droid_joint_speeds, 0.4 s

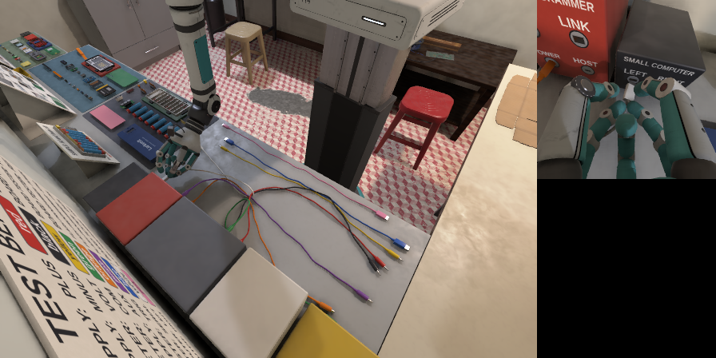R joints 35 85 93 -49 -57 137, 608 -194 48, 84 18 -52, -21 -77 -61, 23, tips 0 -29 146, 28 -9 147, 5 7 146, 12 -17 93, -8 -3 147. Torso joints 940. Base. Camera 717 393 669, -40 -44 -80, -72 70 -3

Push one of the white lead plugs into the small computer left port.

[-0.01, 0.00, -0.02, 0.00, 0.01, 0.02, 0.86, 0.000, 0.000, 0.000, 0.000, 0.000, 0.000, 0.000, 0.000, 0.000, 0.000, 0.000, 0.000, 0.000, 0.000, 0.000, 0.000, 0.000, 0.000, 0.000]
